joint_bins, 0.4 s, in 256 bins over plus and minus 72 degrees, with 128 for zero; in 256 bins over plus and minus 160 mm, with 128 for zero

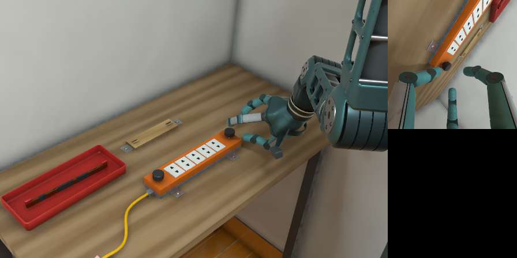R joints 46 -12 92 14 -72 -61, 376 -120 83, 81 17 -57, 55 11 82, 52, tips 0 -34 152, 30 17 152, -30 17 152. Torso joints 800. Base. Camera -174 577 733, 57 -56 -61, -67 -74 5

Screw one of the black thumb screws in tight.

128 128 126 128 130 127 90 128 128 128 128 128 128 128 128 128 151 128 128 128
